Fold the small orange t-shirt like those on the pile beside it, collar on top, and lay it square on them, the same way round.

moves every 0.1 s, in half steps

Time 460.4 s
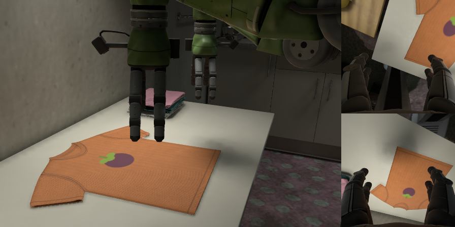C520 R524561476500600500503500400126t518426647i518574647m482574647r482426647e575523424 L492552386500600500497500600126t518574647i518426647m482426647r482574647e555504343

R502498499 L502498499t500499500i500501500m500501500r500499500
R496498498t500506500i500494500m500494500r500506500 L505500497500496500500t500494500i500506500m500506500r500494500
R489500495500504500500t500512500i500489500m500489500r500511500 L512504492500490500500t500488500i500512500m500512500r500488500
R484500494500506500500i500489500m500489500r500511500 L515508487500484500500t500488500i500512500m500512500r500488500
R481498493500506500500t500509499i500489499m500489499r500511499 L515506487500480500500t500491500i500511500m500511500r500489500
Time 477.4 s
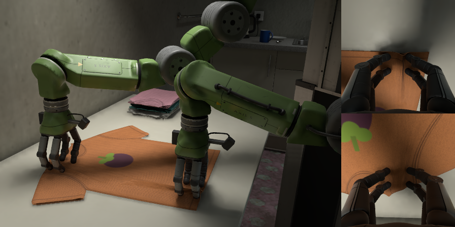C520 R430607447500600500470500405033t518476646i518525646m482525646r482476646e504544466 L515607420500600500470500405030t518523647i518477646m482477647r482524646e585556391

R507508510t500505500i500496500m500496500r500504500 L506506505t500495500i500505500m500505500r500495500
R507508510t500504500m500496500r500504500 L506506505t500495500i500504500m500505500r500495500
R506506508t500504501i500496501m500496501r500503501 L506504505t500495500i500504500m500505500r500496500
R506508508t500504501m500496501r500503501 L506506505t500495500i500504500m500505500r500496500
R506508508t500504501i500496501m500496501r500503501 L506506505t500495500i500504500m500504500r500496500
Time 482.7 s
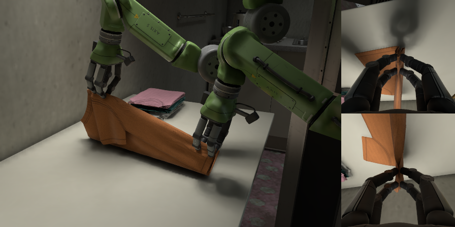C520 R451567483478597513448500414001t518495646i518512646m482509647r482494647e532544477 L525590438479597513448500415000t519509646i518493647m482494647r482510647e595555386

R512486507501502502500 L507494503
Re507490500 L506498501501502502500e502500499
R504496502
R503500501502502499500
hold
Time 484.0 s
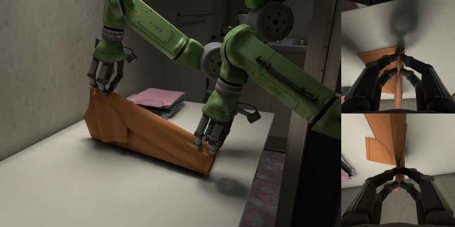C520 R453565484478597514447501415001t518495646i518512646m482509647r482494647e533543477 L525589438479597515447501415000t519509646i518493647m482493647r482510647e596555385

R494514492503500498500 L496506493512504489500
R492516491504500495500 L496508493513504491500
R490518490504500495500 L497508492512502489500
R491516487502500496500 L496508491512502489500
R491516487504500495500 L496508491512502489500
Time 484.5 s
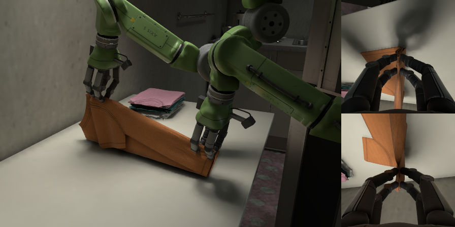C520 R450570481482597517447505415001t518494646i518512646m482509647r482494647e530543476 L524591437489596526446516417000t519509646i518493647m482493647r482510647e596556386

R490516485504498495500 L496508491512502489500
R488516482504498495500 L495508489512500489500
R487514480502498496500i500458471 L494508487512500489500
R487514477504498495500 L494508487512498489500
R486516476504496495500 L493508486513498491500
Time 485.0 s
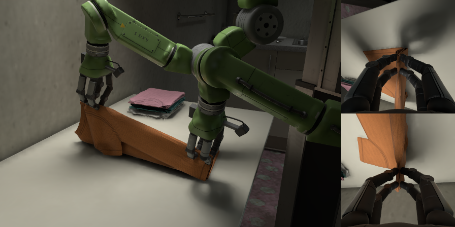C520 R446575477487597520449510415001t518494646i518511646m482509647r482494647e525543474 L522594434498593536448530420000t519509646i518493647m482493647r482510646e594556387

R485514474504496495500 L494508485512498492500
R486516473504496495500 L494506485510498493500t500470481
R485516471502496496500 L494506485507496493500
R485518471501496494500 L494508485506496491500
R484518472501496494500 L495510486504496492500
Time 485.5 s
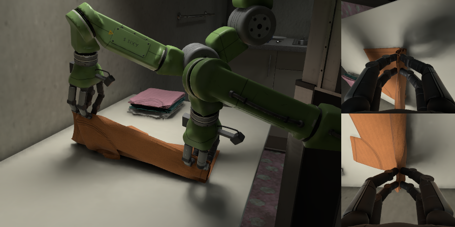C520 R442579470491597522453515413001t518494646i518511646m482509647r482494647e520543471 L520596430504590544453540422000t519509646i518493647m482493647r482510646e592557388

R485520474502494496500 L494508487504496495500
R486520473502494496500 L494508487503496493500
R486520473501496494500 L495508486503496493500
R486520473501496494500 L495508486503496493500
R486522473499496496500 L495508486501494494500
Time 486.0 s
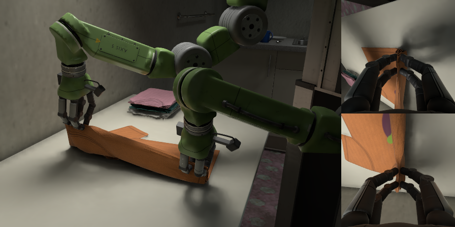C520 R438585463495597524457519412001t518494646i518511646m482509647r482494647e514542468 L519598427507588547458546421000t519509646i518493647m482493647r482510646e589557388

R486522473499494496500 L495508486499494496500
R489520473499496496500 L497510488499496496500
R490520475499496496500 L495510486499496496500
R490522475499496496500 L495508486498496497500
R489522476499494496500 L497508488498496497500
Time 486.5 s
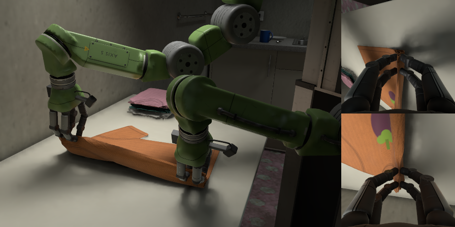C520 R434591456499597523462521410001t518494646i518511646m482509647r482494647e508541464 L517601424509588547464547419000t518509646i518493647m482493647r482510646e587557388

R489522476 L497508488498496497500
R490520478499496498500 L497508488499496496500
R493520478499496496500 L497506488499496496500
R493520478 L497506488498496497500
R494518480498498497500 L497506488498496497500
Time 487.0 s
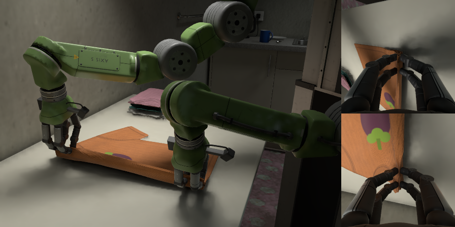C520 R431597450502597523466522409001t518494646i518511646m482509647r482494647e503539461 L515603421511588546468547418000t518509646i518493647m482493647r482510646e585557388

R495518482498498497500 L498508489497498495500
R493516483498496497500 L498506489499498496500
R494516485 L499506491499498496500
R497516485498498497500 L499506491498498497500
R498516487 L499506491498498497500
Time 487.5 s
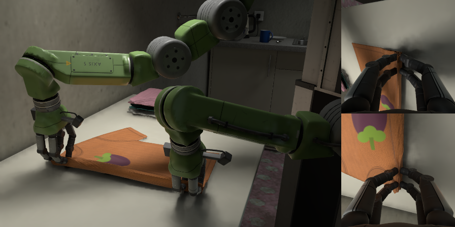C520 R430602446505597522469522408001t518494646i518511646m482509647r482494647e500537459 L515605418513588545472547416000t518509646i518493647m482493647r482510646e583556388

R497512488499498498500 L499504491
R498512489499498498500 L499504491499498498500
R498510489499498498500 L500504493499498498500
R500506493499500498500
L502500499
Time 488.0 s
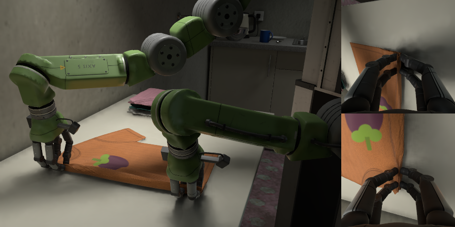C520 R429606443507598521470522407001t518494646i518511646m482509647r482494647e497535457 L514606416514588545474547416000t518509646i518493647m482493647r482510646e582556388

hold
hold
hold
hold
L501500502
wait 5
Rm500458469 L503498501
R502496499502498499500t500523485i500465478m500465476r500533476 L502496499502502499500t500477486i500534476m500535475r500465477
Rt500502495i500488492m500489492r500509492 L502496499t500497496i500509492m500510492r500489493
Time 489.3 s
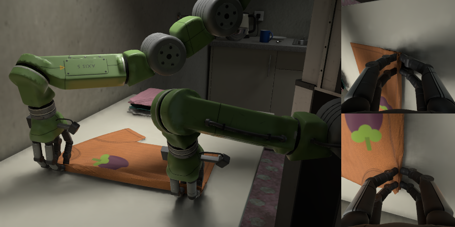C520 R429605443507597521471522407001t518494646i518511646m482509647r482494647e496535457 L514605416515588545473547416000t518509646i518493647m482493647r482510646e582556388

Rt500480500i500513500m500515500r500482500 L501496497t500517500i500483499m500483499r500514500
R501498497t500476500i500521501m500522500r500475500 L501496497t500522501i500475500m500476500r500522500
Rt500474501i500526502m500526501r500473501 L501496497498500501500t500524502i500471502m500473501r500526502
R501496494t500488500i500515501m500515500r500484500 L499496496t500511501i500484501m500484501r500515501
R501496494t500497500i500505500m500505500r500495500 L501496494498500501500i500495500m500495500r500505500
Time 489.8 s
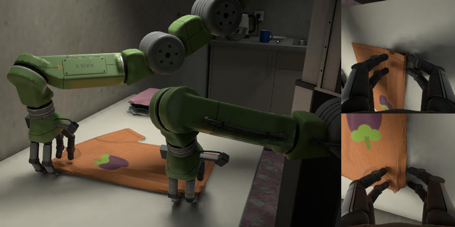C520 R428605442507597522471523407049t518467646i518532646m482532646r482468646e496534456 L513604416515588544473547416045t518529646i518468646m482468647r482530646e581556388

R500496493498500501500t500502500 L500498493498500501500t500504501
R499496491 L499498491497500502500
R499496491498500501500i500499500r500501500 L498498489496500501500t500504500
R499496491m500499500 L499496488496500501500t500503500
R500498490498500501500 L499496491496500501500
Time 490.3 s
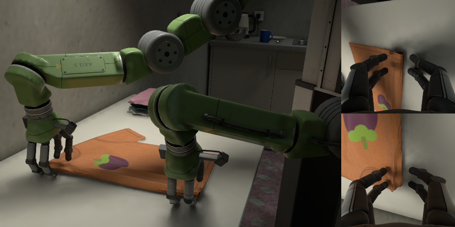C520 R428605440506598521471522407047t518468646i518532646m482532646r482468646e495533456 L513604413514590542473544415049t518533647i518468646m482469647r482531646e581556388

R500496490 L499494491497500502500t500499500
R499494491497500502500 L499494491495500503500t500498500
R499494491 L499494491494500502500
R499494491496500501500 L499492491494500502500t500498500
R499492491496500501500 L499490491492500503500
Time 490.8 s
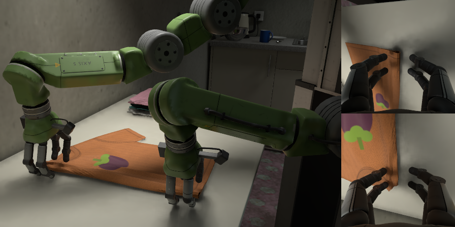C520 R427604437506598518471519406047t518468646i518531646m482531646r482468646e495533455 L512603411513592538472540413048t518532647i518468646m482469647r482531646e581555388

R499490491496500501500 L499490491491500504500
R500488490494500502500 L499488491488500503500
R500484490494500502500 L500488493488500503500
R501484494495500503500 L501486494488500503500
R502484499495500503500 L501484497488500503500
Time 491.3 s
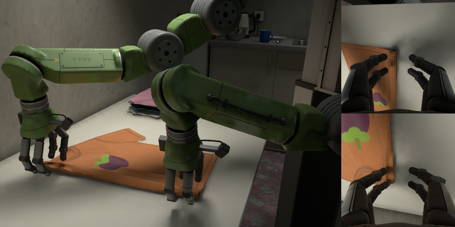C520 R426601435504599514471514406047t518468646i518531646m482531646r482468646e495533455 L511600408510595529471530409047t518531647i518468646m482469647r482531646e581554388

R503482501494500502500 L502484499489500505500
R502480499 L502482499489500505500
R502478499496500501500 L503480501489500502500
R502476499494500502500 L501478502489500502500
R503474501494500502500 L501478502489500502500
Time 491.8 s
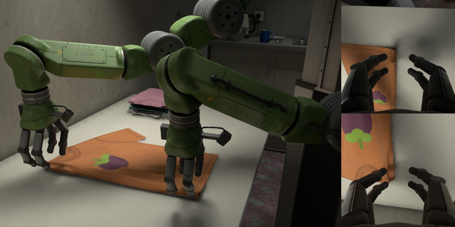C520 R426596435503600509470509405047t518468646i518531646m482531646r482468646e497534457 L511595408507598519470520407047t518531647i518468646m482469647r482531646e581553389

R503474501496500501500 L503476501489500505500
R503472501496500501500 L503474501489500505500
R502470499494500502500 L502472499488500503500
R502468499 L501470502489500502500
R503466501497500502500 L501468502489502502500
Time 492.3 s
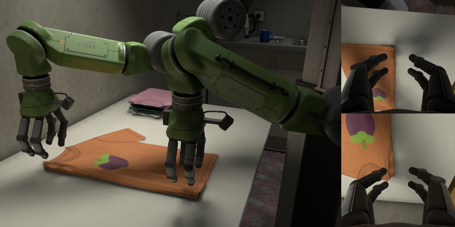C520 R426589434502600504470505405047t518468646i518531646m482531646r482468646e497534458 L511588408503600509470510405047t518531647i518468646m482469647r482531646e581550390

R501464502495500503500 L503468501489500502500
R503462501494500502500 L503466501488500503500
R503462501496500501500 L503468501488500503500
R503476501497500499500 L503478501
hold
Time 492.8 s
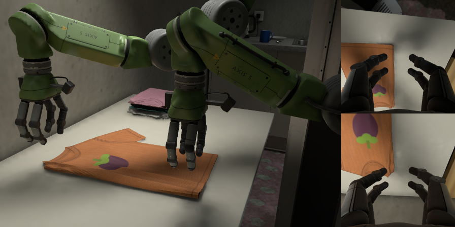C520 R426581435500600501470500405047t518468646i518531646m482531646r482468646e498533459 L511581408501600500470500405047t518531647i518468646m482469647r482531646e581545391

hold
hold
hold
B499499500
B495495500
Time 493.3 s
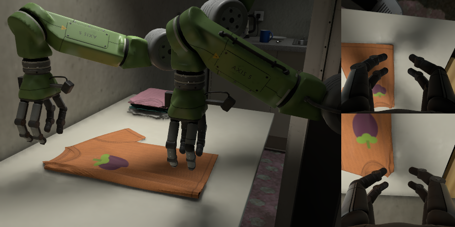C520 R426581435500600500470501404047t518468646i518531646m482531646r482468646e498532459 L511581408501600500470500405047t518531647i518468646m482469647r482531646e581545391

B486486501
L502498503 B475475501
B466465502
B460459502
B457455502
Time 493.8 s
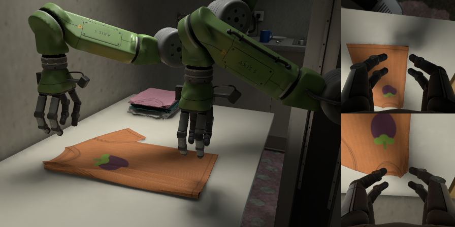C520 R432581451500600501471501404047t518468646i518531646m482531646r482468646e504533477 L518581425501600500470500405047t518531647i518468646m482469647r482531646e588545408

B455454502
B458457502
B463462502
R501498494 B470470501
B478478501
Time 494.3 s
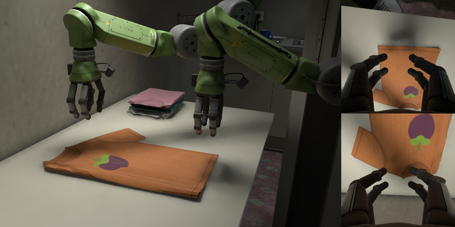C520 R442581478500600500471500404047t518468646i518531646m482531646r482468646e513532503 L527581453501600500471500404047t518531647i518468646m482469647r482531646e597545436

B489489500
hold
hold
hold
hold
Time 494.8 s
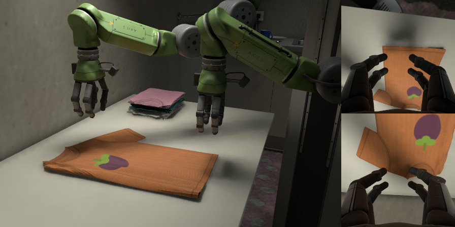C520 R443581481500600501472501404047t518468646i518531646m482531646r482468646e514532507 L528581455501600500471501404047t518531647i518468646m482469647r482531646e598545439

hold
hold
hold
hold
hold
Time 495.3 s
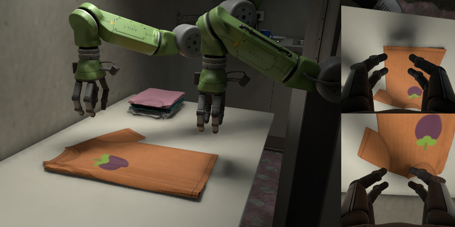C520 R443581482500600500471500404047t518468646i518531646m482531646r482468646e515532507 L529581456501600500471500404047t518531647i518468646m482469647r482531646e599545440

hold
R503500501 L503502501
R504510502e500512500 L504512502e500514500
R504526502e497528499 L503528501e498528501
R503540501e497540499 L502540499e497540499
